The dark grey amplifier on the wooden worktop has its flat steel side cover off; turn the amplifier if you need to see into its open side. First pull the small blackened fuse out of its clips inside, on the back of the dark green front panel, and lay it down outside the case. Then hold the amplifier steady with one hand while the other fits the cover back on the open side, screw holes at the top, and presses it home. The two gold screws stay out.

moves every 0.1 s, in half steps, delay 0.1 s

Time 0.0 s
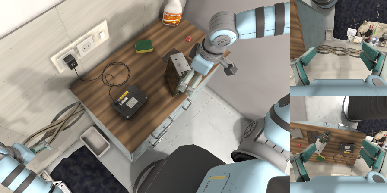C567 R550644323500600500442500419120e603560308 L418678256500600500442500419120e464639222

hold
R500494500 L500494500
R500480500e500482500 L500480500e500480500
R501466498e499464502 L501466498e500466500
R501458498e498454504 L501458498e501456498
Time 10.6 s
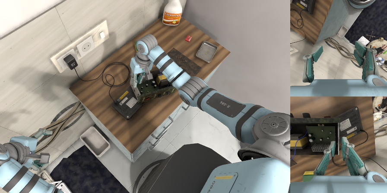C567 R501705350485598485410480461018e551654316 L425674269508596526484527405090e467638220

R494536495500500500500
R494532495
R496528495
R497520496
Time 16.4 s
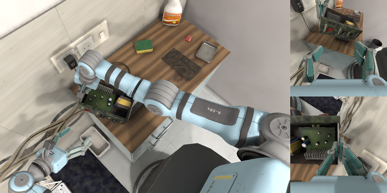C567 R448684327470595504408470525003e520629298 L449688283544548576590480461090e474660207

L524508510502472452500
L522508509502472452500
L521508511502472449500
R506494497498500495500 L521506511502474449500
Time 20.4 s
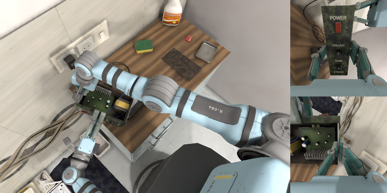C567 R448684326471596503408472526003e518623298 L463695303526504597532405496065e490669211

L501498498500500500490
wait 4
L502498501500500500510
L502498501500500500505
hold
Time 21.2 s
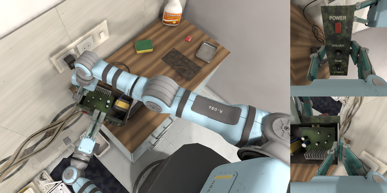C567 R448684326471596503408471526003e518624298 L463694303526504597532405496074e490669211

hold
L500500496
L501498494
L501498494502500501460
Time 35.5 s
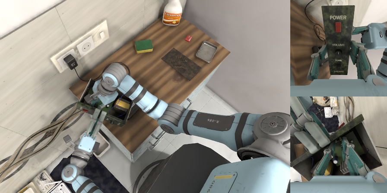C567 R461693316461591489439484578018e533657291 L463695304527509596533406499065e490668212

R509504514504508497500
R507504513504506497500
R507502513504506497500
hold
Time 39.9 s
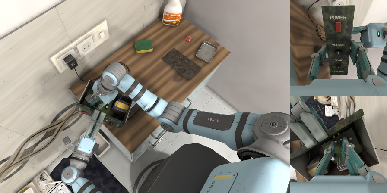C567 R461694317462592488434482572017e533656293 L462696302525510596534406501065e491669211

R507482499502500501500
R513470497503500504500
R516460499504500505500
R520454510507500504500
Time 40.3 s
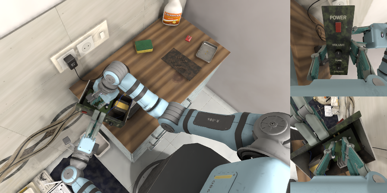C567 R463689317460591490434479572017e534658292 L462696303525510596534406501065e491669211

R524454524510500503500
R532464548513500500500
R537476568519500498500
R545494584522500496500
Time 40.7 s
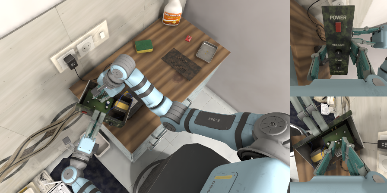C567 R469681325458591498435471570017e537658297 L462696302525510596534406501065e491669211

R553510590522498491500
R560528585518496487500
R566542568513492484500
R573558551507488481500
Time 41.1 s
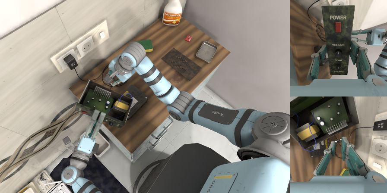C567 R480685343464593509431467564017e544658306 L462696303525511596534406501065e491669211

R580568537501488480500
R584570525496488478500 L503494499504498500500
R586568522494488477500 L501494503506498501500
R588568521497490476500 L502492505510496503500
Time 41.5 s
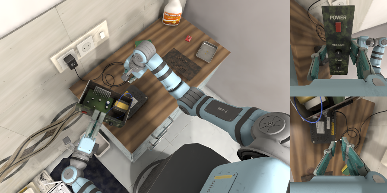C567 R497700351478597506420479557017e554661310 L462696303524511596535406501065e491669211

R589566523499490475500 L503492508511494506500
R586564524504492475500 L501490512511492510500
R580562523507492477500 L501490512512492511500
R566560521508492480500 L501490512514492512500
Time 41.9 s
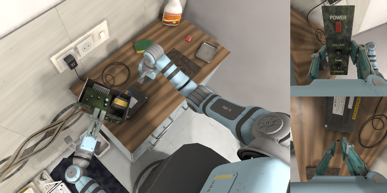C567 R516715357496600505414494551017e562664312 L461695306518507598542409498065e494670212

R546556515507494486500 L503492513513494509500
R528550508506498492500 L501492512512494508500
R512540502505500496500 L500492509510494507500
R504528497 L502492505509496505500
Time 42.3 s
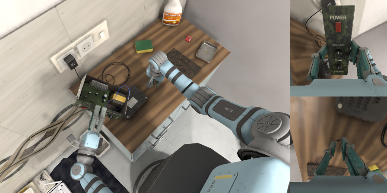C567 R525727360505600508412500548017e563665311 L461695309512501599550414495065e495669214

R499516497 L501492503508498502500
R499506497
hold
hold
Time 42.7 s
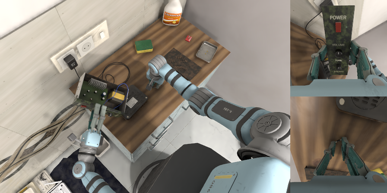C567 R525731360505599509412501548017e562665310 L461695310511500599552415494065e494669215

L504494497504500500500
L504494497
hold
hold
L504492497
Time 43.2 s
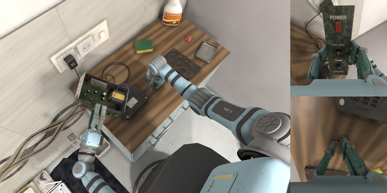C567 R525731360505599509412500548017e562665310 L461694310511500599553415494065e494669215

L505490496
L505490496
hold
hold
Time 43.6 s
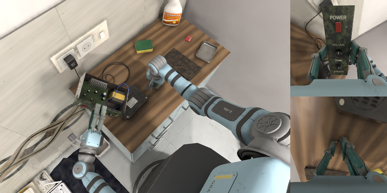C567 R525731360505599509412500548017e562665310 L461694310511500599553415494065e495669214

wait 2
R500500500
R500504500
R501506498
R501508498
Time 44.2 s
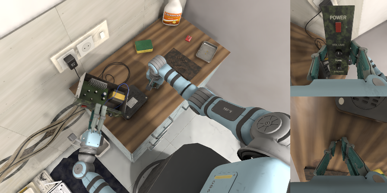C567 R525732360505599509412500548017e562665310 L461694310511500599553415494065e495669214

R501510498
R501508498502498501500
R501498498500500500500 L501500498500500500500
L500500500
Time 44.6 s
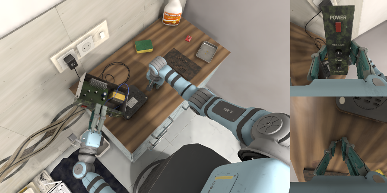C567 R525732360505599509412500547017e562665310 L462694309511501599553415495065e495670214

hold
hold
hold
hold
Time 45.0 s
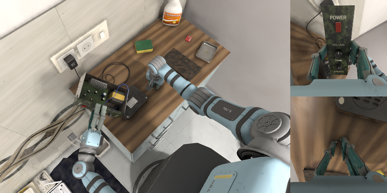C567 R525732360505599509412501548017e562664311 L461694310511502599553415496065e495670214

hold
hold
R501498498502500501515
R501498498
hold
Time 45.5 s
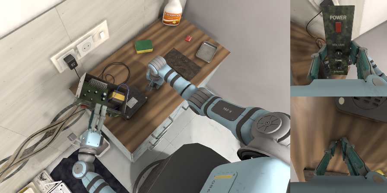C567 R525732360505599509412500548025e562665310 L461694310511502599553415496065e495670214

hold
hold
hold
R504494500
R508486502500498500500
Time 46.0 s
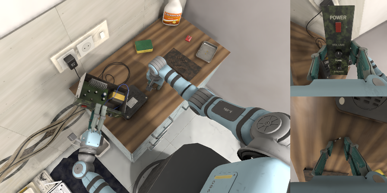C567 R525732360505599509412500548033e563665310 L461694310511502599553415496065e495670214

R513478505500496500500
R520472510499492502540
R529474517498480504540
R538480526500470504540
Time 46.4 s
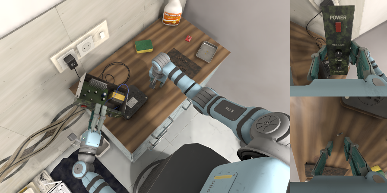C567 R529727363503600509408499540045e568665312 L461694310511502599553415496065e495670214

R546490533502458505540
R548500538504450505540
R550502539510446503537
R551500537512446502500
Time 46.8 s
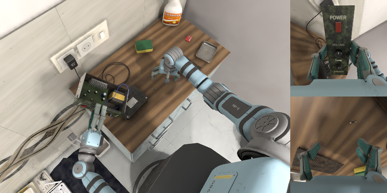C567 R539726371495599512400495505115e579664316 L461694310511502599553415496065e495670214

R556498536513444497500
R561494534513446493500
R569490529509448491500
R577488522503450490500
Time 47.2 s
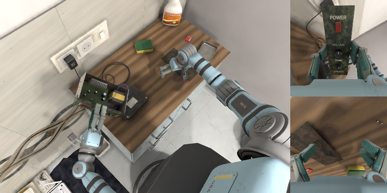C567 R553725379492598518407499463120e591661319 L461694310511502599553415496065e495670214

R584486516498454490500
R588486512495456493500
R579486509493464496500
R565488504494472499500
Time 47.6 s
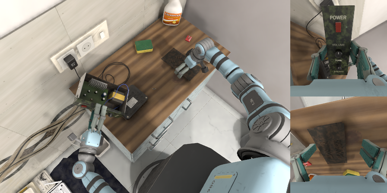C567 R570723382492599512424502435120e603654322 L461694310511502599553416496065e495670214

R548490502496480498500
R530492502498488499500
R513494500500494500500
R505498498
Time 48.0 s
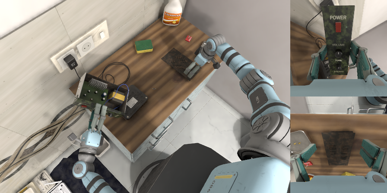C567 R578721383490599509432500427120e607650323 L461694310511502599553415496065e495670214

hold
hold
hold
R501504498
R501512498
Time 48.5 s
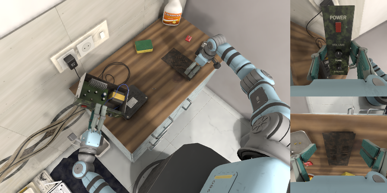C567 R578721383491599509432501427120e607651323 L461694310511502599553415496065e495670214

R499524497498502499500
R499532497
R500536500
R502534501
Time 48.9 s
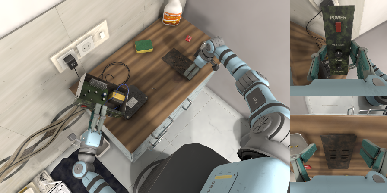C567 R578727383491599508431500427120e601654323 L461694310511502599553415496065e495670214

R501528498
R501520498
R501514498
R501506498500502500500
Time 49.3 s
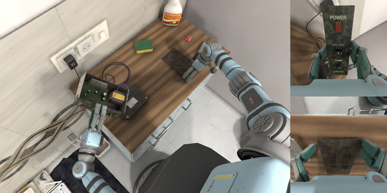C567 R578734383491599508431500427120e597655323 L461694310511502599553415496065e495670214

hold
hold
R501498498501500498460
R501498498500500500460
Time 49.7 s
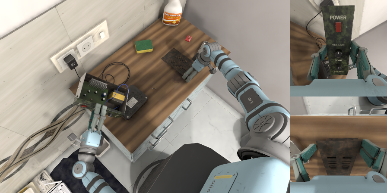C567 R578734383491599508431500428120e597655323 L461694310511502599553415496065e495670214

R501500498500500500460
R500500500500500500460
R501500498500500500490
R501500498500500500490
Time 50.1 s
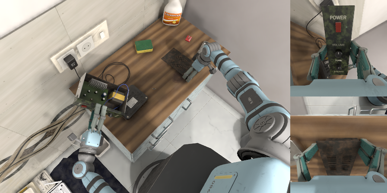C567 R578734383491599508431500428111e596655323 L461694310511502599553415496065e495670214

R501500498500500500490
hold
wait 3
R500492500
R498482499
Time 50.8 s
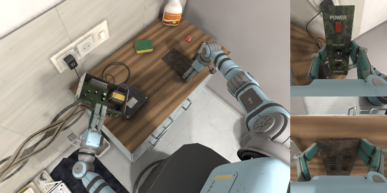C567 R578734383492599508431500428111e597655323 L461694310511502599553415496065e495670214

R495470497500504500500
R490464497499510502500
R479460498497522501500
R463462497496532500500
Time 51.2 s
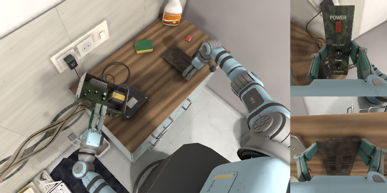C567 R575727383493599508424500435111e600654323 L461694310511502599553416496065e495670214

R446470495495542502500
R436480494496550503500
R430484491495554504500
R428486487496554507500
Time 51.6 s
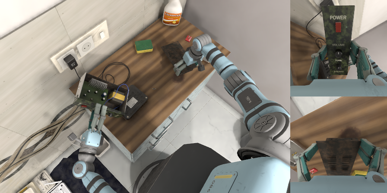C567 R562722381495600506406497467111e591655324 L461695310511502599553415496065e495670214

R424488486495556509500
R420488481496556512500
R414486478497552514500
R408484477495550518500
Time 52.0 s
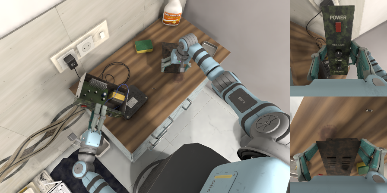C567 R544720378491599505401490510111e580657323 L461694310511502599553415496065e495670214

R402478476493550519500
R397470476492550520500
R397462476491546522500
R400454475489542521500
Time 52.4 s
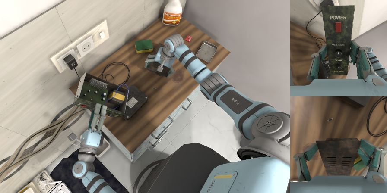C567 R522714373479598504414479547111e569657321 L461695310511502599553415496065e495670214

R404446477490538520500
R405440478489536517500
R407434475489534517500
R413432473490530515500
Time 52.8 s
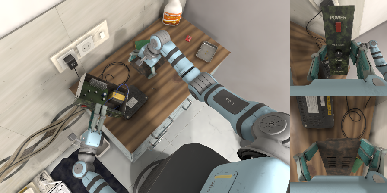C567 R500702368468595503435475572111e558654320 L461694310511502599553415496065e495670214

R415430472488530514500
R418426467486530511500
R420428459486530509500
R423432453487530507500
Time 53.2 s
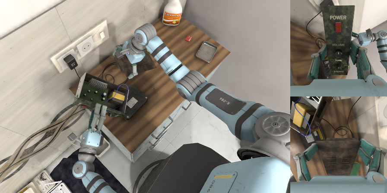C567 R482687360461592502456480587111e546647317 L461694310511502599553415496065e495670214

R423434444487534504500
R427444436483534502500
R431454424484536501500
R435464417485540499500
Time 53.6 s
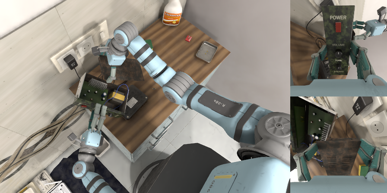C567 R466675347461592502482491598111e533641310 L461695310511502599553415496065e495670214

R443474419485538499500
R456484428486532497500
R471490447490522497500
R483492464494514499500
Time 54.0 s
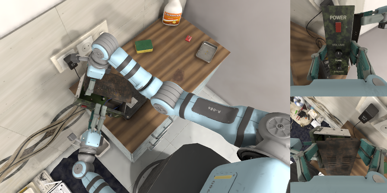C567 R455671332463593502507500600111e525638301 L461694310511502599553415496065e495670214

R493496483
R500498496500502500500
hold
hold
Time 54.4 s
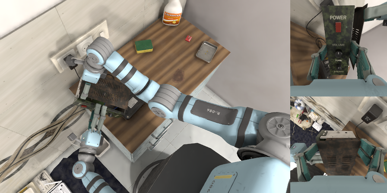C567 R454671330463593502510501599111e524638299 L461694310511502599553415496065e495670214

hold
R502500496
R499504497498502499500
R497508496
R496510498500502500500
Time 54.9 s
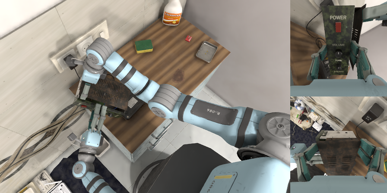C567 R453672330463593502511502599111e524638299 L461694310511502599553415496065e495670214

R496512498
R499512497501500503500
R499510497
R499506497
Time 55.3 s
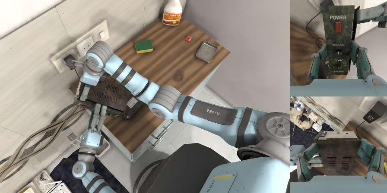C567 R452676330462592502511502599111e524639299 L461695310511502599553415496065e495670214

R501502498
R501502498502502501510
hold
R502498496500500500500
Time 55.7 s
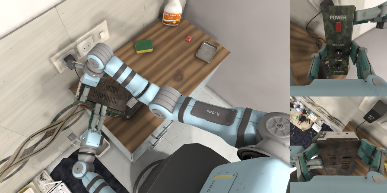C567 R452676330461592503512501599120e524640298 L461695310511502599553416496065e495670214

R502498496
hold
hold
R503492499
R504484497
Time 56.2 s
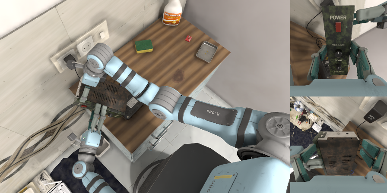C567 R452676330462592503512502599120e524640298 L461695310511502599553416496065e495670214

R502476496
R498470495499500502460
R488468492501500503460
R480470490501500503460
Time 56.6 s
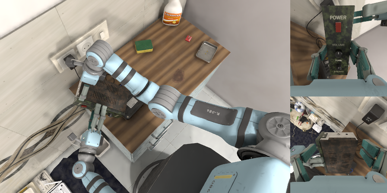C567 R452671329461592503512502599116e523637298 L461695310511502599553416496065e495670214

R475474487500500504460
R471482487502498505460
R472492490502498505460
R474500493501500503460
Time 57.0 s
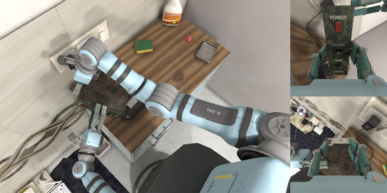C567 R446667327458591503511502599047e520631298 L461695310511502599553416496065e495670214

R482508495499500502460
R486512497501500503500
R492510498
R496506498
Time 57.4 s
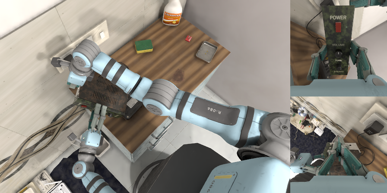C567 R441669326457590503511502599000e519627298 L461695310511502599553416496065e495670214

hold
hold
hold
R504500497
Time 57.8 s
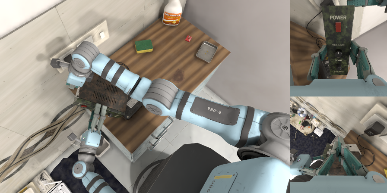C567 R441670326457590503511502599000e519627298 L461695310511502599553416496065e495670214

R507504495
R510506494
R511506492
R512506490
